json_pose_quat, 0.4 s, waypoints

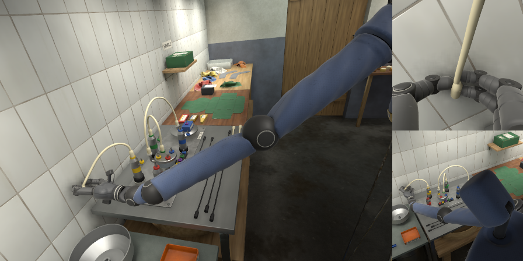R 1245 -405 135, 90 -43 3, -35 -77 -54, 8, tips 0 -18 158, 15 10 157, -15 15 159. Base. Camera 799 351 701, -7 -88 -47, -98 14 -12
{"arm": {"position": [1.245, -0.405, 0.135], "rotation": [0.047, -0.609, 0.339, -0.715], "gripper": 0.008, "thumb": [0.000, -0.018, 0.158], "index": [0.015, 0.010, 0.157], "middle": [-0.015, 0.015, 0.159]}, "base": [0.000, 0.000, 0.000]}

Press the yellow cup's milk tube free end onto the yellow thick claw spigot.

{"arm": {"position": [1.242, -0.406, 0.136], "gripper": 0.000, "thumb": [0.000, -0.004, 0.150], "index": [0.015, 0.003, 0.154], "middle": [-0.015, 0.002, 0.154]}}
